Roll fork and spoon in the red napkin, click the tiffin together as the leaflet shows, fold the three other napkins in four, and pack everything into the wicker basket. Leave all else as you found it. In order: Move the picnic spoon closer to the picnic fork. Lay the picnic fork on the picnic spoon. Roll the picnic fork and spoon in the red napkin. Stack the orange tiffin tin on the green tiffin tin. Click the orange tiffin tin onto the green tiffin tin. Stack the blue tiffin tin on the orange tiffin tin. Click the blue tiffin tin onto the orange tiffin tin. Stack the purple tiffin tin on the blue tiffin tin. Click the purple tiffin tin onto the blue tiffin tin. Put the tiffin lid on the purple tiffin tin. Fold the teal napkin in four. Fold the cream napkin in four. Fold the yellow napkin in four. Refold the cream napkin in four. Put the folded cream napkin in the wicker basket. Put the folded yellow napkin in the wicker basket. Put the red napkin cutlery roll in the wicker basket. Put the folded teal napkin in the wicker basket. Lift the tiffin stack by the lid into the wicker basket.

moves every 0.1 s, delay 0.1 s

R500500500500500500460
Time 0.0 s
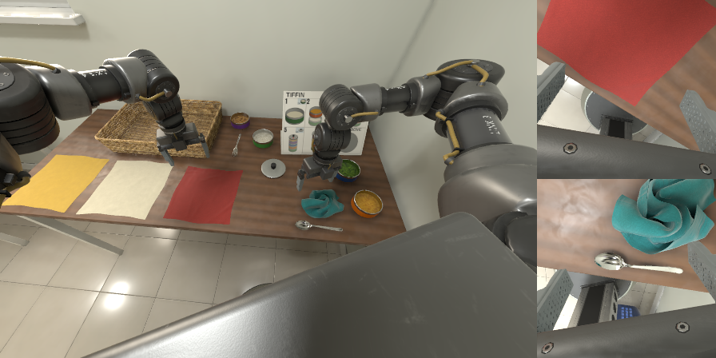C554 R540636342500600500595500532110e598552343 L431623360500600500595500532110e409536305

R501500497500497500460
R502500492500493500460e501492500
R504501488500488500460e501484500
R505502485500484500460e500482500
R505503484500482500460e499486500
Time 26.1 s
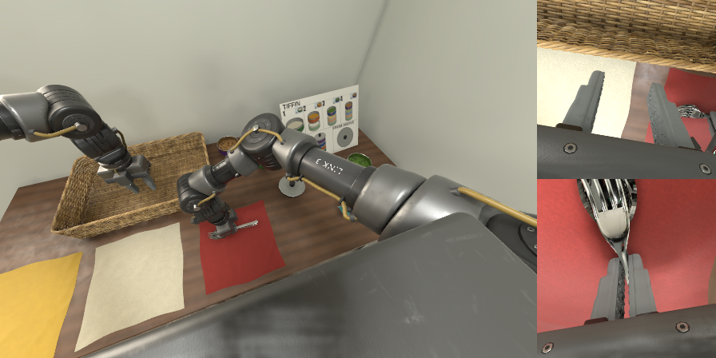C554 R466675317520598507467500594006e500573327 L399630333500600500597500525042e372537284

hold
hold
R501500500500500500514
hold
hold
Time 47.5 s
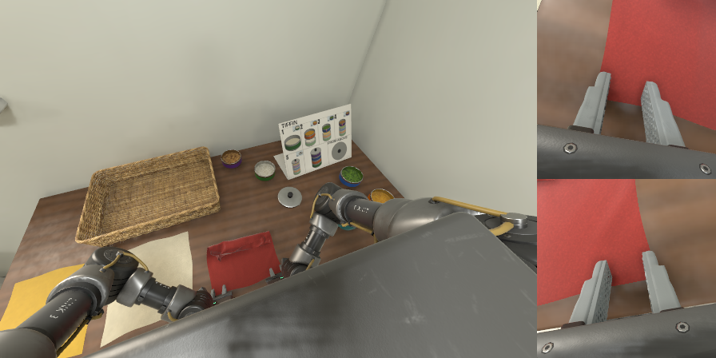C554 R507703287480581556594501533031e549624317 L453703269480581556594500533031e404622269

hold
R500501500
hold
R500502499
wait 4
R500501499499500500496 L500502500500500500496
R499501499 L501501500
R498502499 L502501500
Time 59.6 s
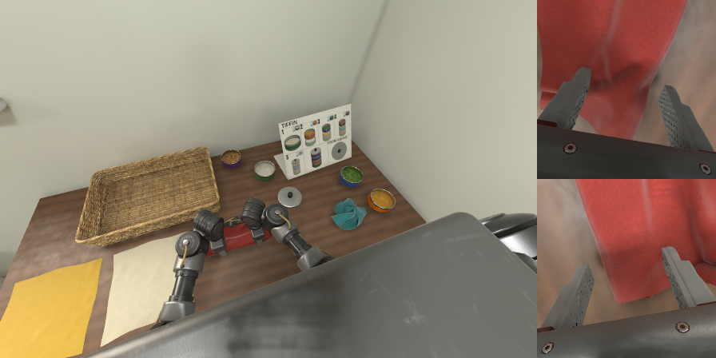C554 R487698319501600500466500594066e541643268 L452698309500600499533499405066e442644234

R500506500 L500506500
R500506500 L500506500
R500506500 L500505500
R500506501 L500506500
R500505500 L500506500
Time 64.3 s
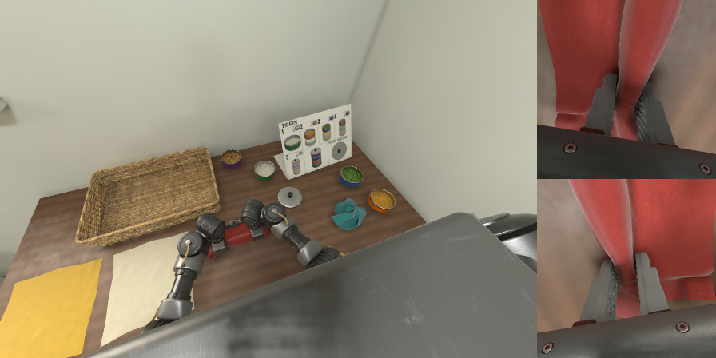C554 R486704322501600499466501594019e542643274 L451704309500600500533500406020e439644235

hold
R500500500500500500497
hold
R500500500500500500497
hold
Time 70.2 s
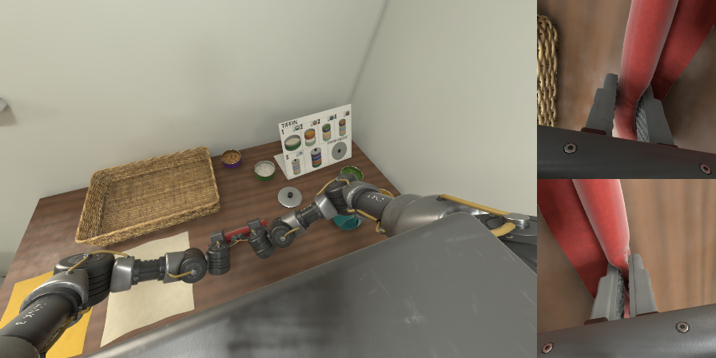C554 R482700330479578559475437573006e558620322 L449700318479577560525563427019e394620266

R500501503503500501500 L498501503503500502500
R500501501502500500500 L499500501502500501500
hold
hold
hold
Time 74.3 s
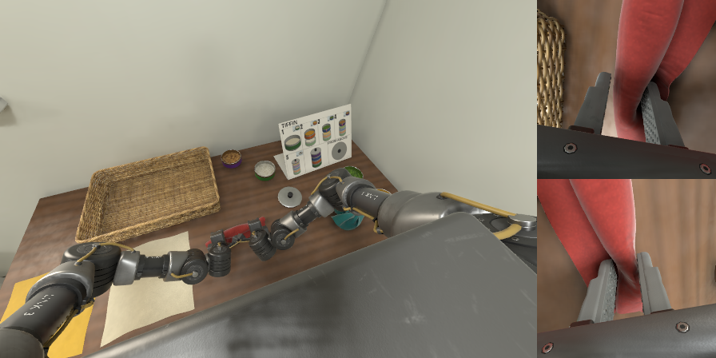C554 R482700331477574563476433570022e553617325 L448700319478574563524567430030e397617271

hold
hold
hold
R501498495501500500500 L503497495
R502495489502500500500 L505494490502500501500
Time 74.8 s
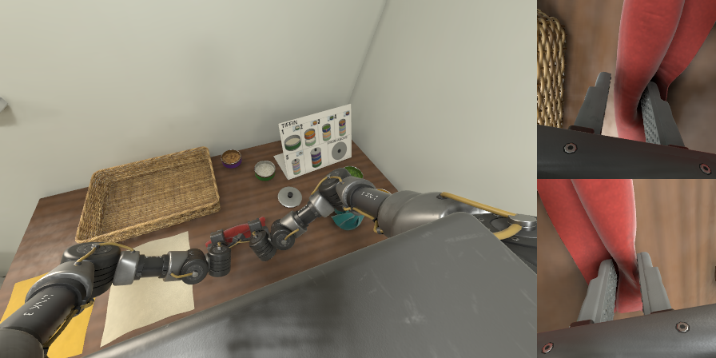C554 R483700331478574563476433570022e553617325 L448700319478574563524567430030e397617271

R504491484503500501500 L506491485503500501500
R506489481503500501500 L506489483503500501500
R509487483501500500500 L505488481
R511486485498500499500 L503486482499499500500
R513484488496500499500 L502485482496499499500
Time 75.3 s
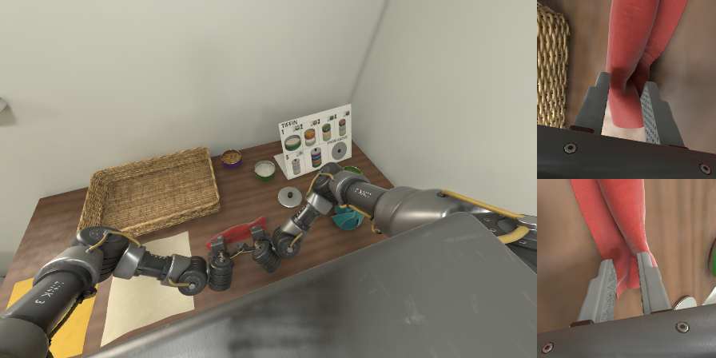C554 R486695322477572565476431568022e548613327 L451694310477572566523570432030e400612278

R512483488495500499500 L500484483495500499500
R512483489496500498500 L499483484495500498500
R512483491496500498500 L498483485496500498500
R510485494497500499500 L497486488496500499500
R507490497498500499500 L498490493
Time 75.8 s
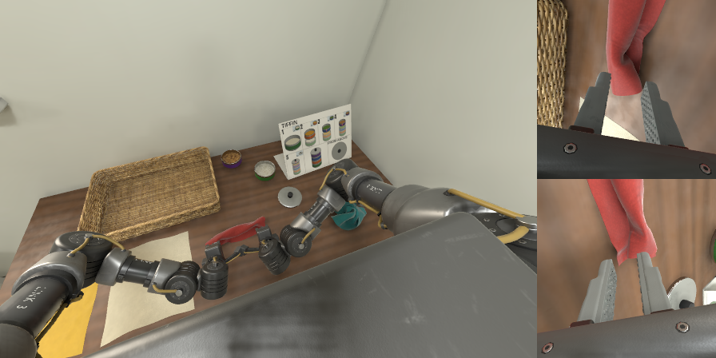C554 R493685316479578559474437574022e558612329 L451685302479578559526563426030e393611275

R503495499 L498495496499500500500
hold
hold
hold
B504500505
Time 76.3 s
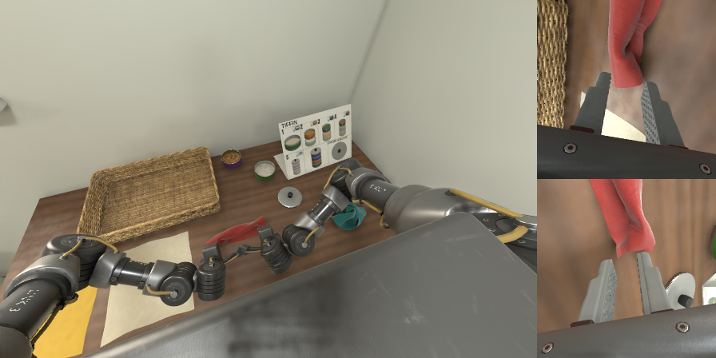C554 R494683316479579558474438574022e561612329 L450683300479579558526562425030e390611273

B514500518
R499500501 B527501537
R497501503499500500500 B538502551
L496503504 B543502556
B541502553
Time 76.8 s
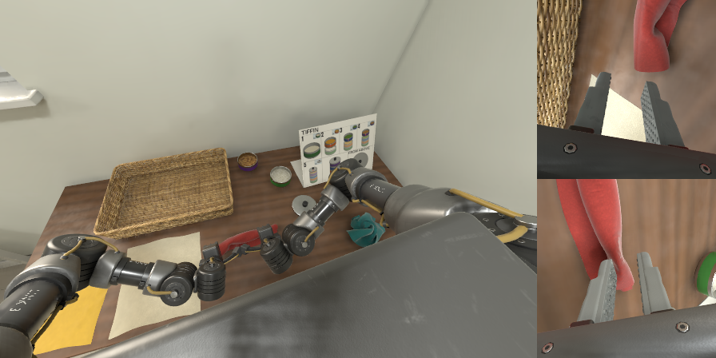C554 R493683316479579558474438574022e563612326 L450683300479579558525562426030e392611274

B534501544
B521501527
hold
R503498497 L503498497
hold
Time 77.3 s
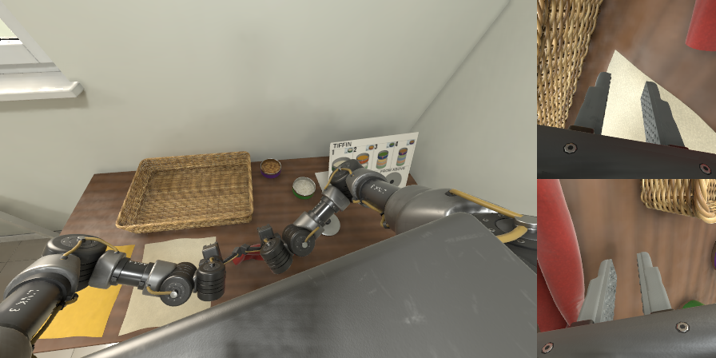C554 R494684315479579558474439575022e562612329 L450683300479579558526561425030e391611273

hold
hold
R510500507499499498503
R524498512499499495500
R537497516499499493500
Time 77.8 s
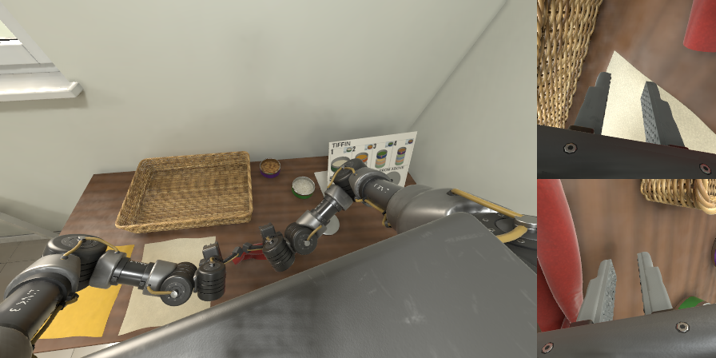C554 R497683317481580557472440575025e564612329 L450683300479579558526561425030e391611273

R545498519498498492500
R548498521498498491500
R546498520498498491500
R546497519498498491500
R547497517498498491500
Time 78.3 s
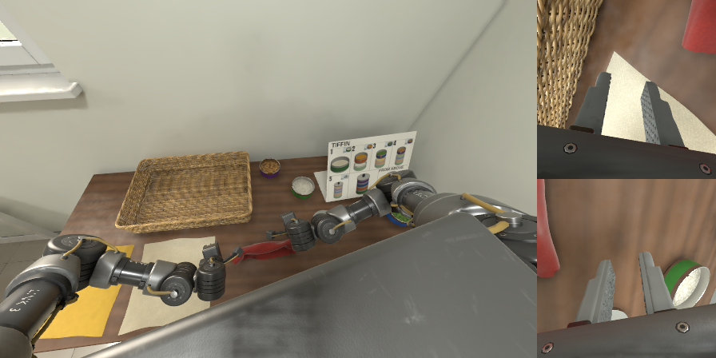C554 R521682327492584553460448576025e593613320 L450683300479579558525562425030e390611273

R545496515499497492500
R542497515499497492500
R538497516499498492500
R540498515499499492500
R538496514499498493500
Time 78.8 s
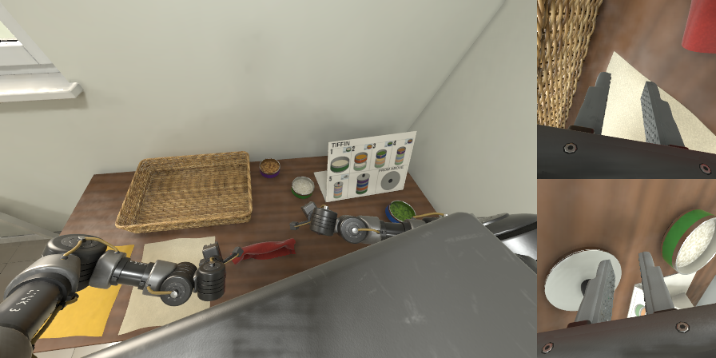C554 R544681335503587550449458576025e615620290 L450683300479579558525562425030e390611273

R536497512499498494500
R535497510499499495500
R535497510498499495500
R539498509497499495500
R544497507498499495500e436525458
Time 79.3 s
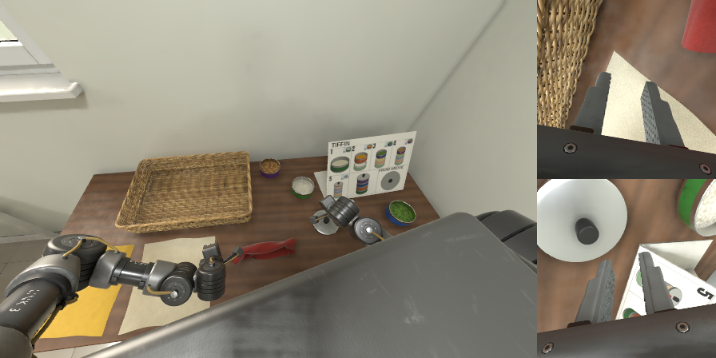C554 R564680340511588546443467575025e606633254 L450683300479579558525562425030e390611274

R548497504498499494500e435519475
R550497503497499494500
R551497501497499494500
R550497499497499494500
R549498497496499494500
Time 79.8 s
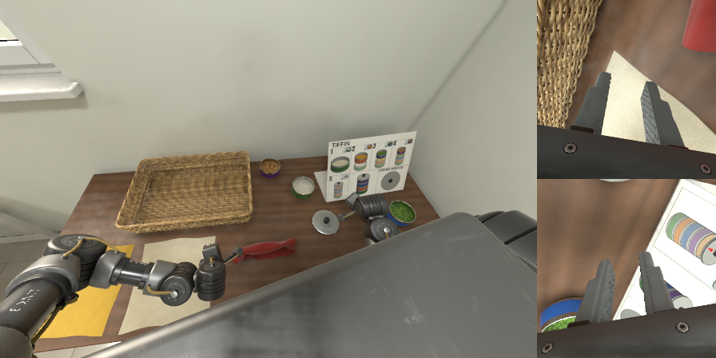C554 R592678340519589542437478575025e570644242 L450683300479579558526562425030e391611274

R549498495496499495500
R548498493497498495500
R547499491497498494500
R547499489496500495500
R548500487496501497500
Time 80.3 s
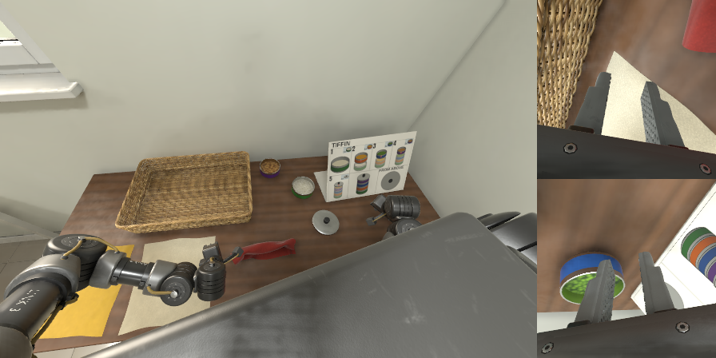C554 R622678335528589535433491574025e564646256 L450683300479579558526562425030e391611274

R546503484497502498500
R545506481498504498500 L500500500
R544507478498504499500
R543508476497504499500e520497501
R542510474497504499500e524496493
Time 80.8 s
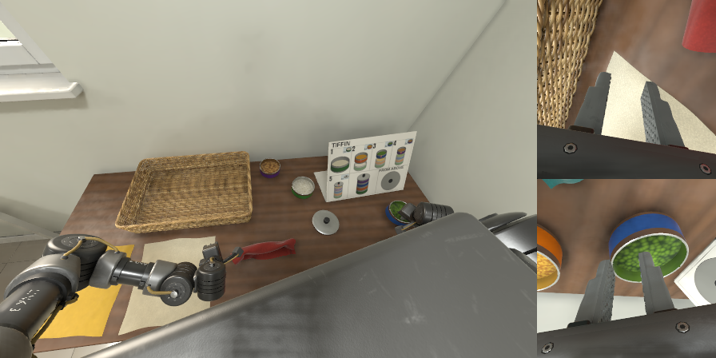C554 R644681326531590530437496577025e570645262 L450683300479579558525562425030e391611274

R539511473497503499500e527496488
R532509477498502499500
R523506483499502499500
R511503491
hold
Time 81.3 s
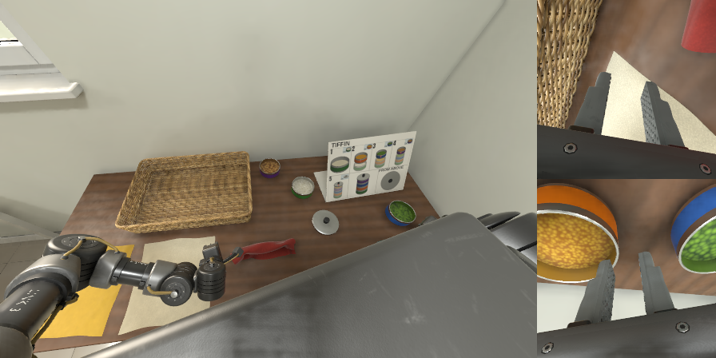C554 R661685314534591525441500580025e582643258 L450683300479579558525562425030e390611274

R499500500
hold
R500501500
R500506499
R500511499
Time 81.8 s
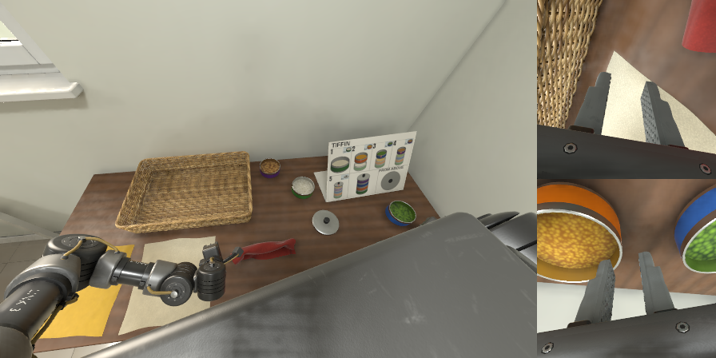C554 R661686314534591525441500581025e582643257 L450683300479579558525562425030e390611274

R500516499
R500519498
R500517497
R500512498
R500506499
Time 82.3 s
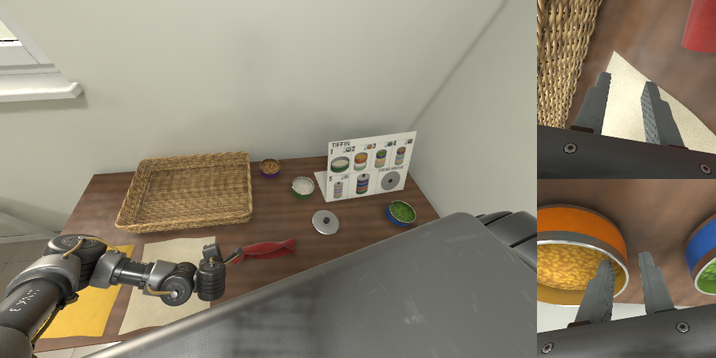C554 R661695313534591525441500580025e585642251 L450683300479579558525562425030e390611274

hold
hold
R500500500500500500475
R500500500
hold
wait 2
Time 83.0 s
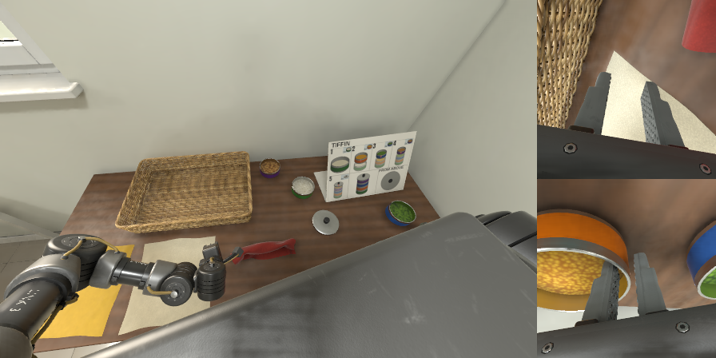C554 R661696313534591525441500581009e585642250 L450683300479579558525562425030e390611274

hold
hold
hold
R500499501e508497493
Re520492484
Re529487478
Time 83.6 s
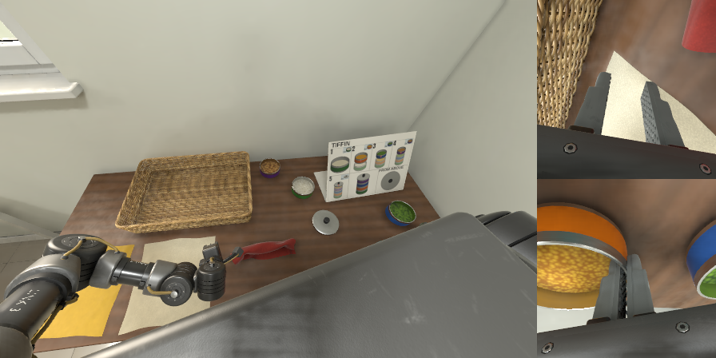C554 R661696313534591525441500581004e586642249 L450683300479579558526562425030e391611274

Re534484476
Re536481478
Re537478481
Re538474484
Re539472487
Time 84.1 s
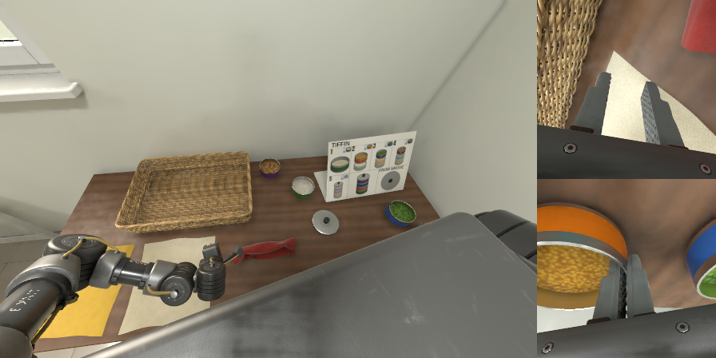C554 R661695313534591525441500581004e604633238 L450683300479579558525562425030e390611274

Re539469491
Re539467496
R500496500e536467500
R500487500e526474500
R499476501e516483499
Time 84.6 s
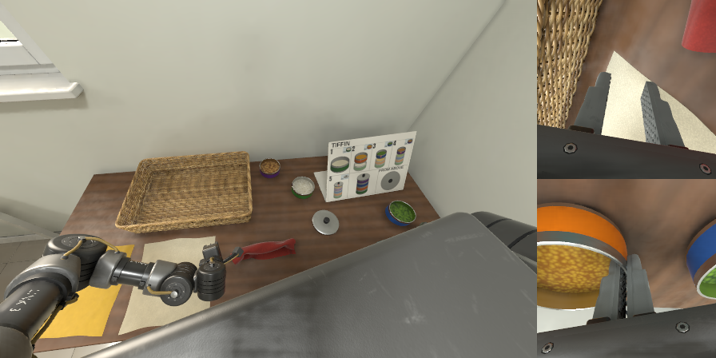C554 R661695313534591525441500581004e624616233 L450683300479579558525562425030e390611274

R497465504500497500500e511487499
R492462508499495500500
R486467517499493499500
R479476525500491499500
R474483530500491500500
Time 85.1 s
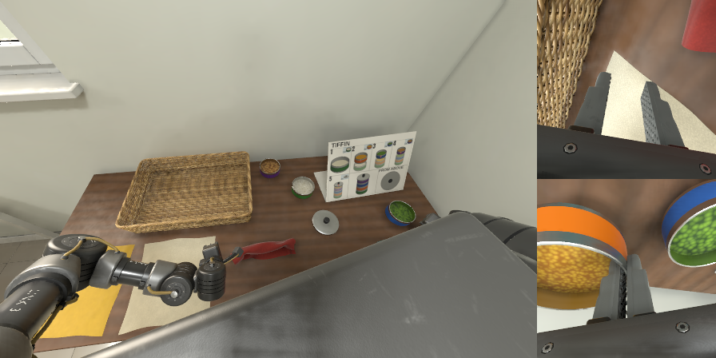C554 R658679317532591527436500577004e631609235 L450683300479579558525562426030e391611274

R471489530500491500500
R468493527500490500500e500506524
R465496525500490500500e497508523
R464498522500491500500e496508522
R462498520500491500500
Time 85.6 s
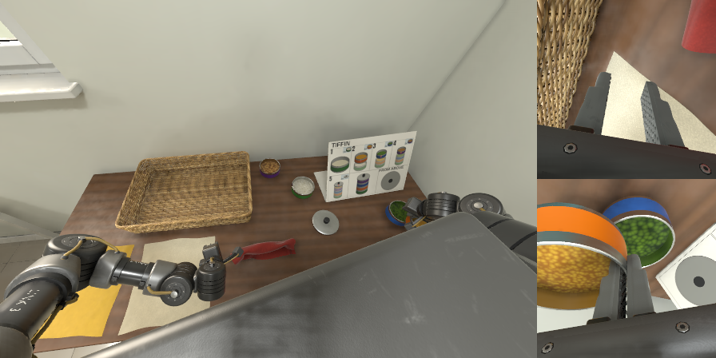C554 R642674332527591532423500564004e632610247 L450683300479579558525562425030e390611273

R461498517500491500500
R459498516500491500500e501499523
R459499514500491500500e503496525
R460499512499491500500e505493528
R459499511500491500500e502495528
